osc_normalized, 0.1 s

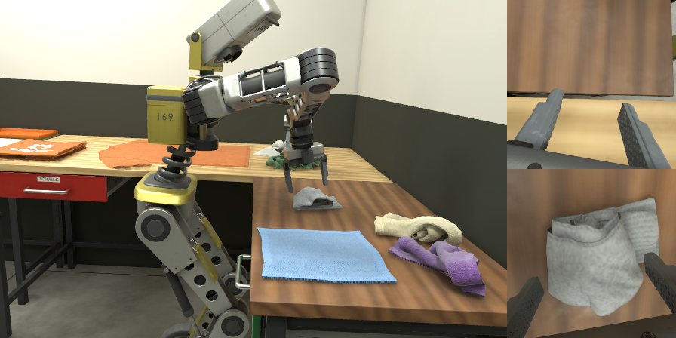R 357 -73 867, 21 3 -98, 97 16 21, 100. L 368 291 919, -10 -46 -88, -98 22 0, 55. Base. Camera 135 -1266 1184, 5 97 -22, 100 -4 5

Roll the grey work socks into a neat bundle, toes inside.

[-0.003, 0.004, -0.065, 0.012, -0.034, -0.011, -0.81, 0.000, 0.000, 0.000, 0.000, 0.000, 0.000, 0.00, 0.000, 0.000, 0.000]
